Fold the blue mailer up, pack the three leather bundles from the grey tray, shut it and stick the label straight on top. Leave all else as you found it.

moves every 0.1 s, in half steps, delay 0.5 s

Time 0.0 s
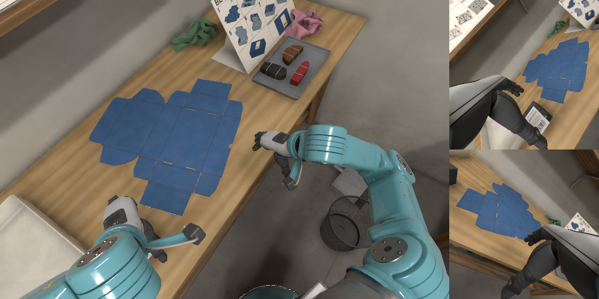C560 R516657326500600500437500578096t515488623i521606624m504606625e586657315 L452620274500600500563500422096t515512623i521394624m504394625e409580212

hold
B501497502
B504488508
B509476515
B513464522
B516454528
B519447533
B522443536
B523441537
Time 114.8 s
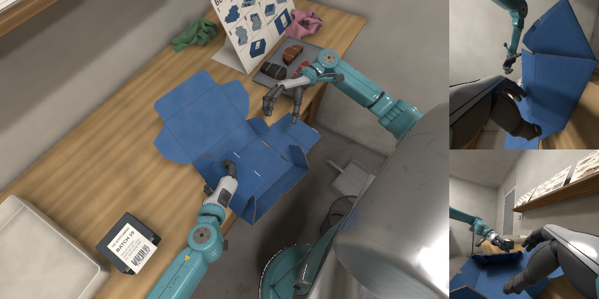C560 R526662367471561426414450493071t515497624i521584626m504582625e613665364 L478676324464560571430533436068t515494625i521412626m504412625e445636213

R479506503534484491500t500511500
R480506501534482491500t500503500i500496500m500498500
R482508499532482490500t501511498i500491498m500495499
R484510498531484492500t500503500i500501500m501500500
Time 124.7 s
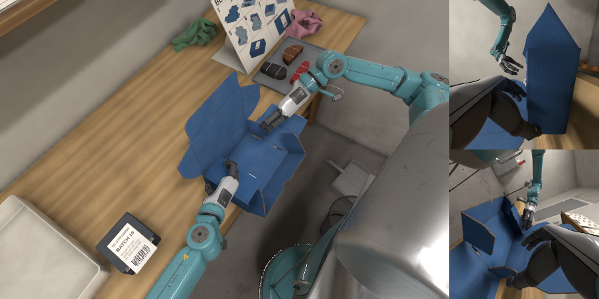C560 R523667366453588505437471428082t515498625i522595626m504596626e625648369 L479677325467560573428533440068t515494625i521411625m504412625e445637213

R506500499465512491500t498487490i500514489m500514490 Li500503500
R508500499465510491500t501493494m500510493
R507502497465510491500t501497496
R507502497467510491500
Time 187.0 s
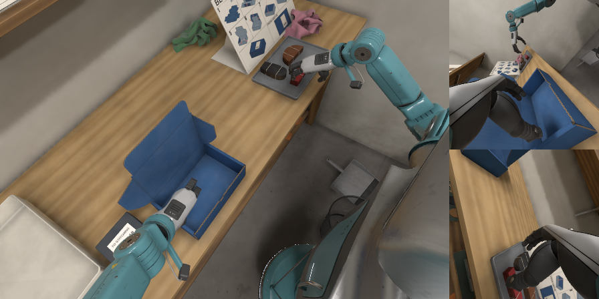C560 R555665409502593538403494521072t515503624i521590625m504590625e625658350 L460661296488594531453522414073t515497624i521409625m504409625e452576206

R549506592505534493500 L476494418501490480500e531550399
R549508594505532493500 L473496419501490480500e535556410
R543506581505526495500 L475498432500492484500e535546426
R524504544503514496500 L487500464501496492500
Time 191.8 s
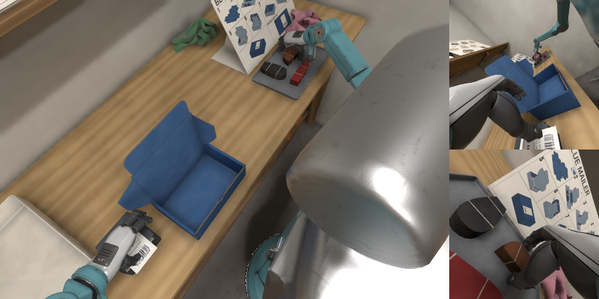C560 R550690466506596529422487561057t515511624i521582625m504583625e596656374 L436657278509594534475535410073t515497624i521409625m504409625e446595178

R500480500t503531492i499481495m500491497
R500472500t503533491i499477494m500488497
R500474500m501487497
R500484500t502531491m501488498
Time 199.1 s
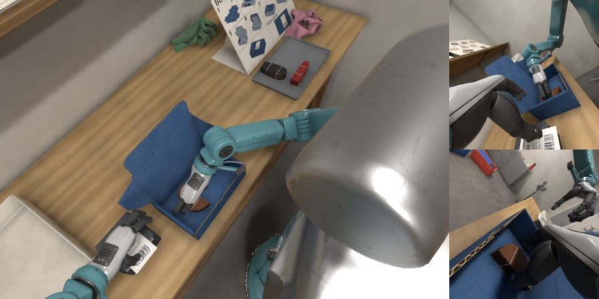C560 R459681310470595504446487417068t515506625i521589626m504589626e543663359 L436657278509594534475535410073t515497624i521409625m504409625e446595178

R589492571e594496550
R588496573504498501500e602490547
R586500575
R583500581504500501500
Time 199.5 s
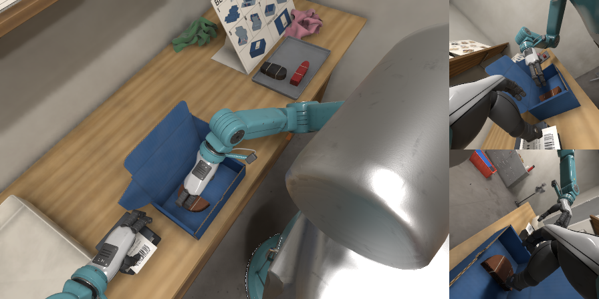C560 R468667314470595505446487417072t515503625i521590626m504590626e546660365 L436657278509594534475535410073t515497624i521409625m504409625e446595178

R579500586506500501500
R574500589506500501500
R569500593506500503500e618436523
R569500595506500503500e615428513
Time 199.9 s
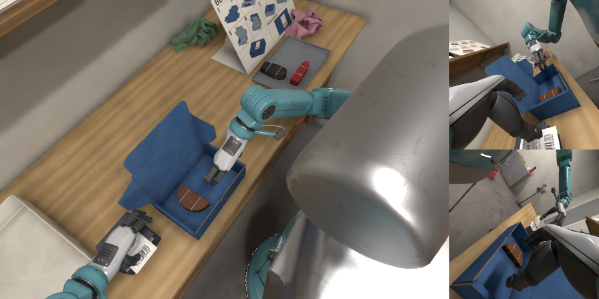C560 R487666329469595507446488416072t515503625i521590626m504590626e567657376 L436657278509594534475535410073t515497624i521409625m504409625e446595178

R567502595506500501500
R563504596506500501500
R558504599508500503500e578420491
R554506601508500503500e557462480
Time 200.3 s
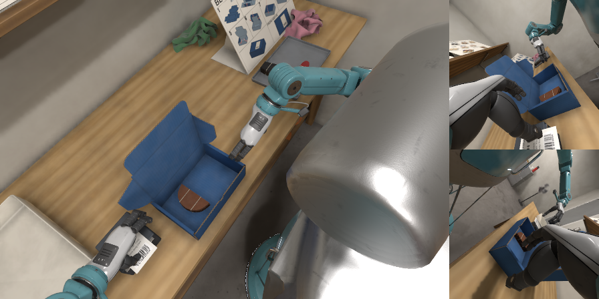C560 R502666348467594510446490416072t515503625i521590626m504590626e593646383 L436657278509594534475535410073t515497624i521409625m504409625e446595178

R552508602506500501500
R549510606506502501500
R545512608506502501500
R541514607506500501500
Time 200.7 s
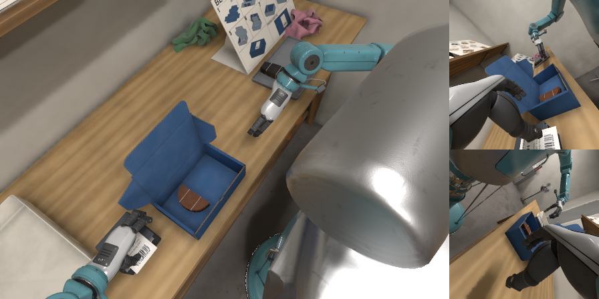C560 R516666368465593514447493416072t515503625i521590626m504590626e613629383 L436657278509594534475535410073t515497624i521409625m504409625e446595178

R537514608506500501500
R533516610506502501500e483484518
R528518611506502501500
R524518613508500501500
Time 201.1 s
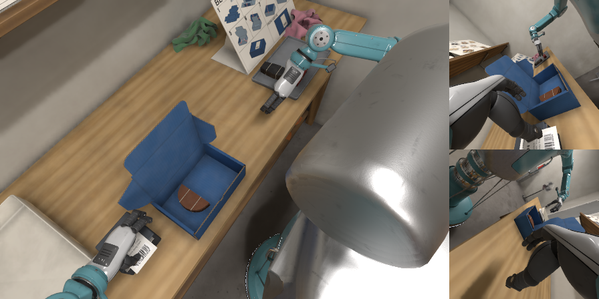C560 R526668391463591518447495416072t515503625i521590626m504590626e619631379 L436657278509594534475535410073t515497624i521409625m504409625e446595178

R522520612508500501500
R518520614506502501500
R513520605506502501500
R505514563
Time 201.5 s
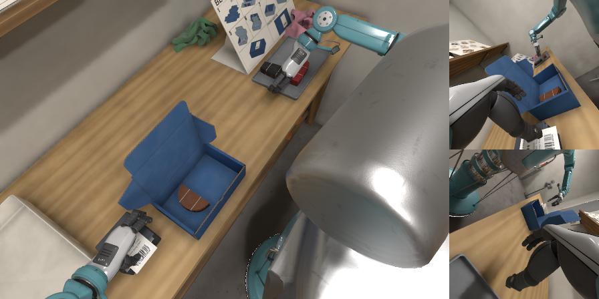C560 R533670414461590521447497415072t515503625i521590626m504590626e615628382 L436657278509594534475535410073t515497624i521409625m504409625e446595178

R499506522
hold
R498502498500500498500
R496506501
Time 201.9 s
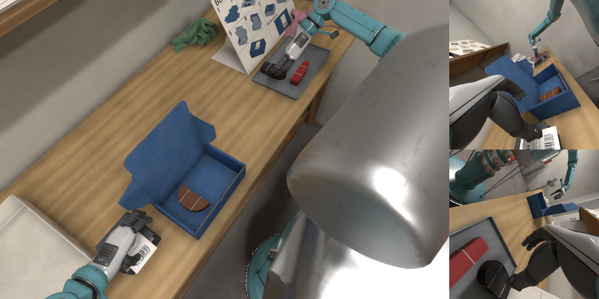C560 R537674438459588525446499416072t515503625i521590626m504590626e602631388 L436657278509594534475535410073t515497624i521409625m504409625e446595178

R484524514
R470544526
R475554519
R489552506500500500500
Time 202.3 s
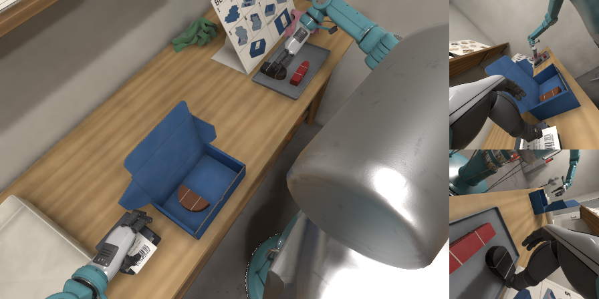C560 R537675440460588526446500416072t515503625i521590626m504590626e598631389 L436657278509594534475535410073t515497624i521409625m504409625e446595178

R500548500
R500542500
R498526500
hold
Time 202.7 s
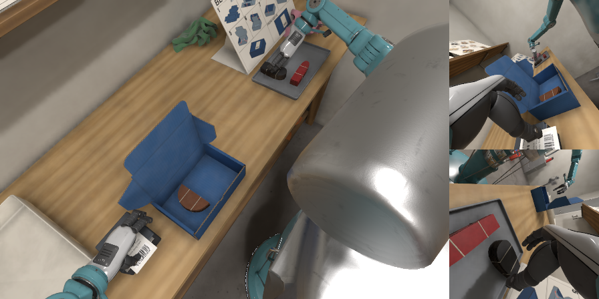C560 R532682444460588525447500415072t515503625i521590626m504590626e589634390 L436657278509594534475535410073t515497624i521409625m504409625e446595178

hold
hold
R502498502t500502500i500498500m500497500
R504498503t500508500i500493500m500492500
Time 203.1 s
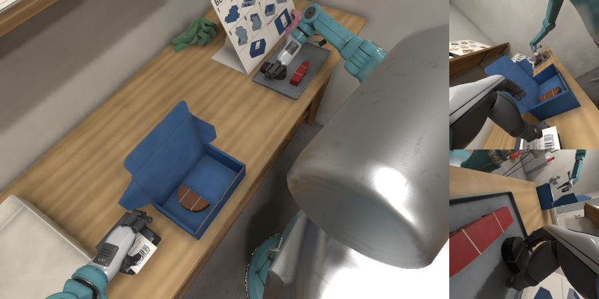C560 R532691444460588525447500416072t515503625i521590626m504590626e585636390 L436657278509594534475535410073t515497624i521409625m504409625e446595178

Rt500511500i500489500m500488500
Rt500511500i500489500m500488500
Rt500510500m500487500
Rt500510500i500504500m500494500
R500498500t500504499i500496499m500498499
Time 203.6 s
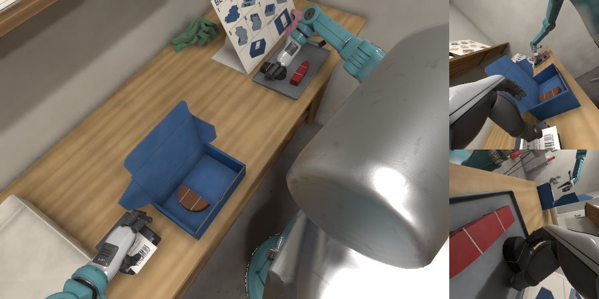C560 R532690444460588526446500416070t515504625i521589626m504589626e585636390 L436657278509594534475535410073t515497624i521409625m504409625e446595178

R500490500t501517497i500487498m501494497
R500480500t502527493i499478496m501489496
R500472500t502531492i499480496m500488496
R500474500t502532491i499478495m500486497
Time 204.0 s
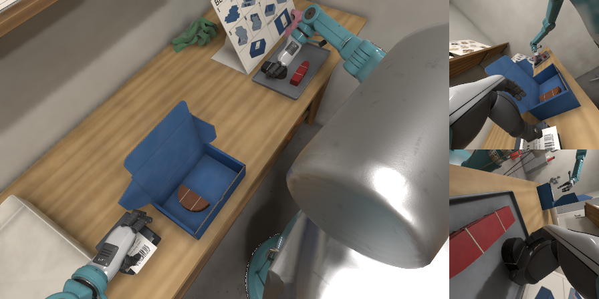C560 R533690444460588525446500416048t515514625i521578626m504576626e586636390 L436657278509594534475535410073t515497624i521409625m504409625e446595178

R500484500t502532491
hold
hold
hold
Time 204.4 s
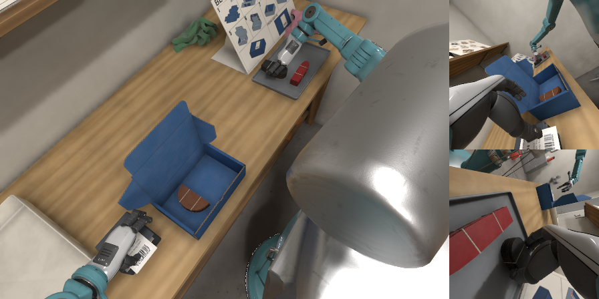C560 R533688444460588526446500416043t515517624i521576625m504575625e587635390 L436657278509594534475535410073t515497624i521409625m504409625e446595178

R491462477498500498500
R479430448497502493500
R475428424495502491500e568478492
R471448409492502489500
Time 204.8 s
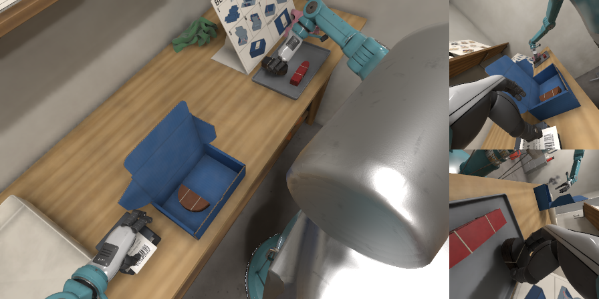C560 R533685444460588526446500416041t515518624i521575625m504573625e588635390 L436657278509594534475535410073t515497624i521409625m504409625e446595178

R470464401490500488500
R473470395491500491500
R477474394491502491500
R477478392491502491500
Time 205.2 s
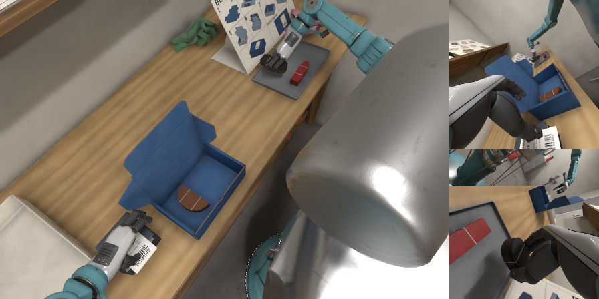C560 R529674435464590525445501416041t515518624i521574625m504573626e597632389 L436657278509594534475535410073t515497624i521409625m504409625e446595178

R475482391489502490500
R475484391489502490500
R475486391491500491500
R473488393491500491500
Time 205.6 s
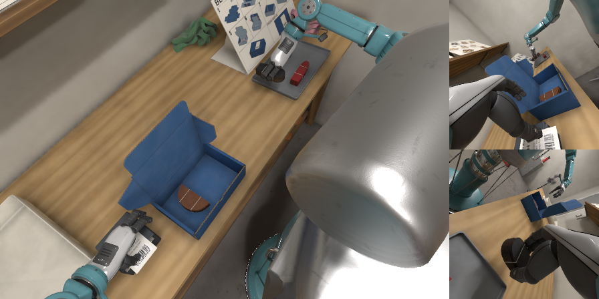C560 R524668414472594520445501417041t515518624i521574625m504573626e606628387 L436657278509594534475535410073t515497624i521409625m504409625e446595178

R469490392491502491500
R467492394491502491500
R463494396491502491500
R458496397491502491500
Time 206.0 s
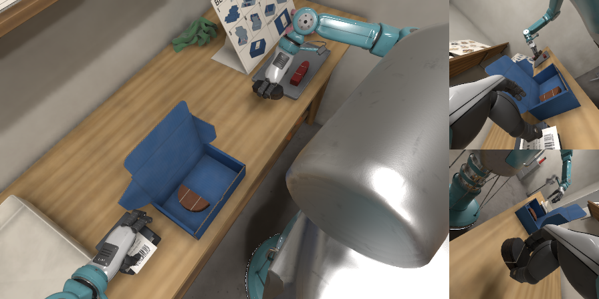C560 R520665391479597515444501417041t515518624i521574625m504573626e608626387 L436657278509594534475535410073t515497624i521409625m504409625e446595178

R452498400495500493500
R450498402496500497500
R445500403500500502500
R443502405501500504500
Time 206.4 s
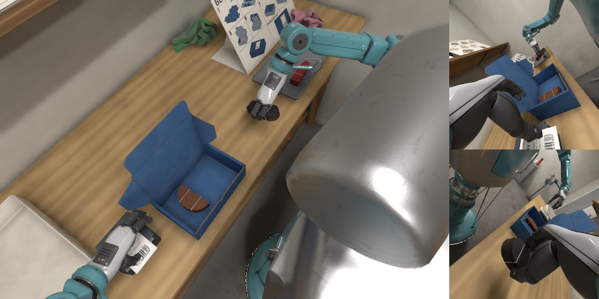C560 R513663368487599510443501418041t515518624i521574625m504573626e599633388 L436657278509594534475535410073t515497624i521409625m504409625e446595178

R436504410501500504500
R429506417503500507500
R422510426510500516500
R416518437515500524500
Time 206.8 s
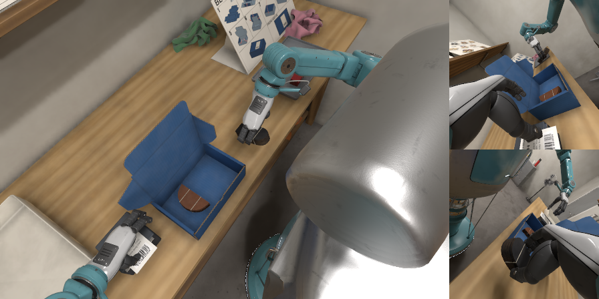C560 R503663347490599508442501418041t515518624i521574625m504573626e580644387 L436657278509594534475535410073t515497624i521409625m504409625e446595178

R419532456518500529500
R427550475520500529500
R446574496519500525500
R464590511513498520500
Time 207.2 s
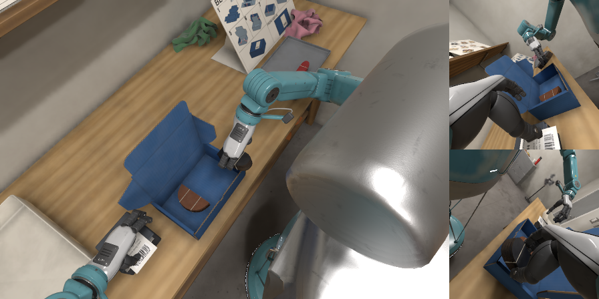C560 R488664329485598512442501418041t515518624i521574625m504573626e559650380 L436657278509594533475535410073t515497624i521409625m504409625e446595178

R482590514508498513500
R489576506
R484550486
R476526468
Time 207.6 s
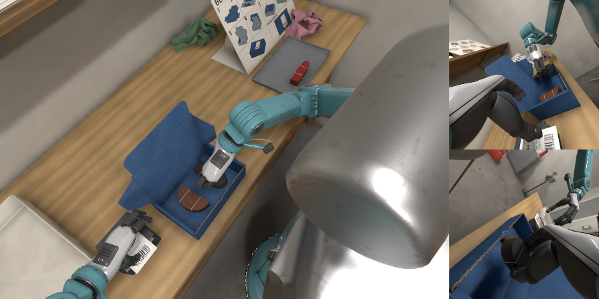C560 R472674323467591525442501419041t515518624i521574625m504573626e552657372 L436657278509594534475535410073t515497624i521409625m504409625e446595178

R482512473
hold
hold
hold
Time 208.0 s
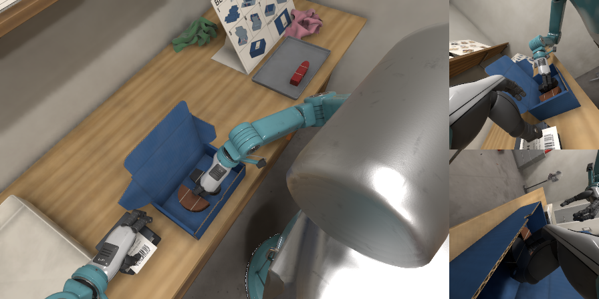C560 R468689324461588528442500418041t515518624i521574625m504573626e557662368 L437657278509594534475535410073t515497624i521409625m504409625e446595178

hold
hold
Rt500517497i500490498m500494498
Rt500499500i500499500m500499500
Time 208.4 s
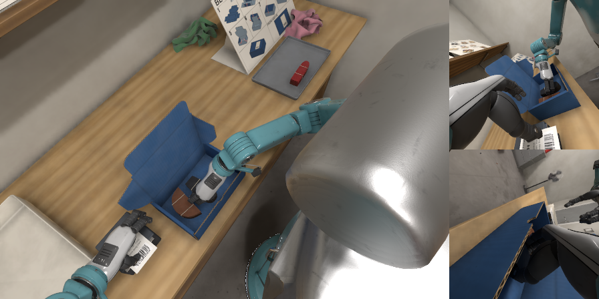C560 R465691320461588528442500418041t515518624i521574625m504573626e554663366 L436657278509594534475535410073t515497624i521409625m504409625e446595178

Ri500501500m500501500
Rt500499500i500501500m500501500
Rt500500499i500502500m500502500
Rt500499500i500502500m500503500
Rt500494500i500508500m500509499
Rt501493500i500510500m501511499
Rt500496500i500506500
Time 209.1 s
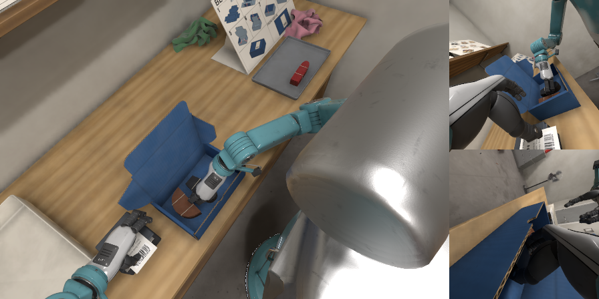C560 R465691320461588528442500418047t515514624i521576625m504575626e554663366 L436657278509594534475535410073t515497624i521409625m504409625e446595178

Rt500499500i500501500m501506500
Rt500501500i500498500m500503500
Rm500501500
hold
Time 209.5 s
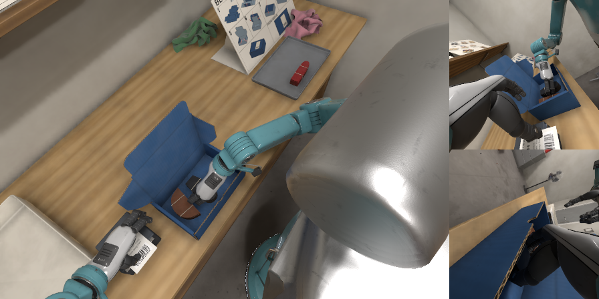C560 R465691320461588528442500418059t515509624i521584625m504583625e554663366 L436657278509594534475535410073t515497624i521409625m504409625e446595178

Rm500499500
Rm499498500
R502478498t500505500i500495500m500496500
R505436493m500495500
R517408496495502493500t500505500m500495500
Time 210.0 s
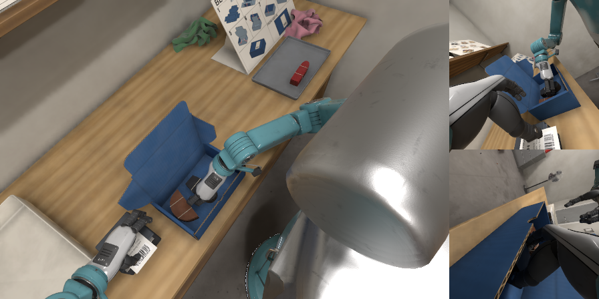C560 R465691320461588528442500418062t515509624i521584625m505587625e554663366 L436657278509594534475535410073t515497624i521409625m504409625e446595178

R533404511486502482500t500499500i501500500m500499500
R550426531483502475500t500506500i500496500m500499500
R563454552482502473500t500501500i500499500m500498500
R571478567483502475500t500504500i500497500
R573490579485504480500t500498500i500501500m500498500
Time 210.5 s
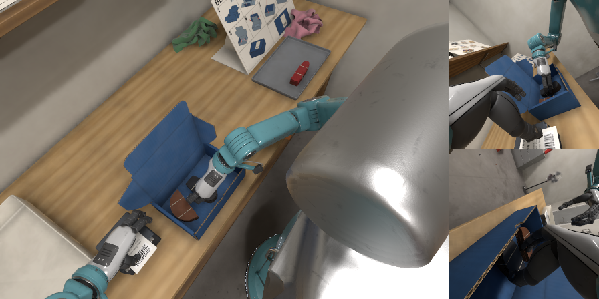C560 R467679319463589527442500418053t515513624i521580625m504582625e551660368 L436657278509594534475535410073t515497624i521409625m504409625e446595178

R568498587486508486500e592480537
R560502587487514492500
R543506591490522501500i500501500
R523510596491530507500
